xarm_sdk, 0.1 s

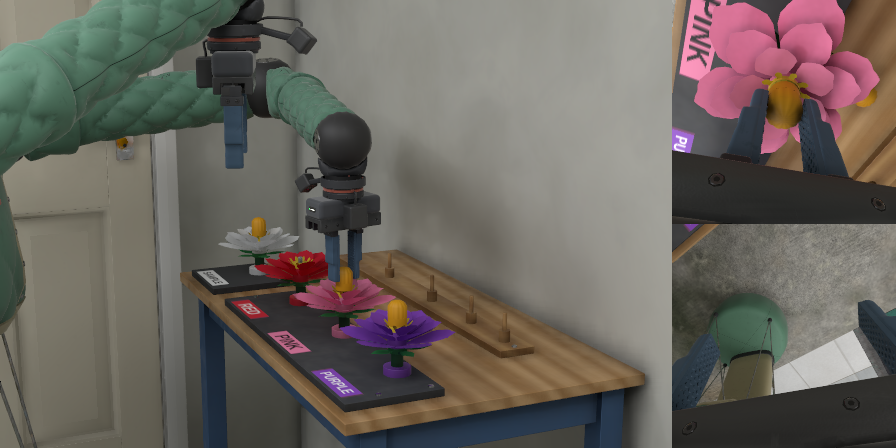R 547 -372 362, 0 0 -100, 0 -100 0, 110. L 693 -22 115, 0 0 -100, 87 50 0, 26. Camera 612 -1721 565, 4 98 -21, 100 -4 -1
right.set_servo_cartesian([547.0, -372.3, 361.6, 180.0, 0.1, 0.0])
right.set_gripper_position(850)
left.set_servo_cartesian([692.9, -22.5, 115.0, 180.0, 0.0, 119.8])
left.set_gripper_position(198)

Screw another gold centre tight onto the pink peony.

right.set_servo_cartesian([547.1, -372.2, 361.7, 179.9, 0.1, 0.0])
left.set_servo_cartesian([693.0, -22.7, 114.6, 180.0, -0.1, 120.8])
left.set_gripper_position(128)
